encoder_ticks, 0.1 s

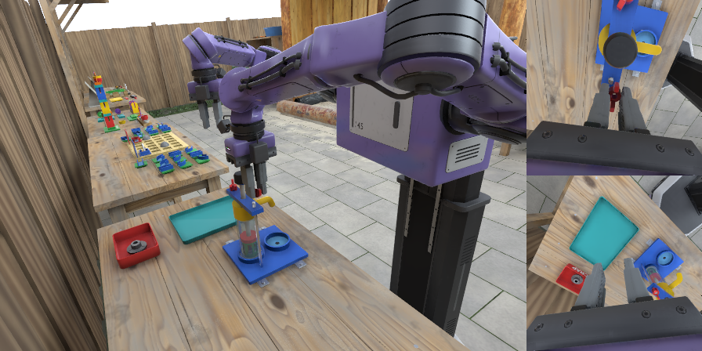R joints 127 69 71 110 -29 -125 26, 450 -321 318, 0 0 -100, -84 54 0, 30. L joints 117 15 70 98 88 90 -33, 438 -14 230, -1 0 -100, -99 -14 1, 18. Torso joints 714. Base. Camera 616 547 525, -30 -86 -41, -92 37 -10
3493,2836,2851,3295,1715,628,2348,30,3379,2221,2848,3166,3054,3077,1669,18,714,0,0,2048

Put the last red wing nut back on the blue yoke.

3493,2836,2851,3295,1715,629,2348,30,3376,2217,2848,3157,3052,3075,1663,0,714,0,0,2048
